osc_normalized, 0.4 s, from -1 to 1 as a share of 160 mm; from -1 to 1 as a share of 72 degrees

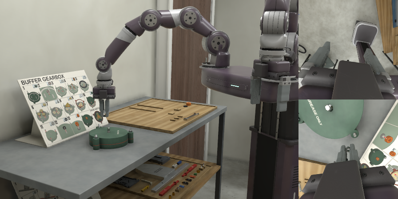R 507 -375 101, -1 0 -100, 91 -42 -1, 12. L 248 341 274, 0 0 -100, 0 -100 0, 94. Base. Camera 973 1089 483, -41 -89 -20, -91 42 1

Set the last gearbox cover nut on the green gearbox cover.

[0.164, 0.063, -0.020, 0.001, -0.001, 0.049, 0.85, 0.000, 0.000, 0.000, 0.000, 0.000, 0.000, -1.00, 0.000, 0.000, 0.000]
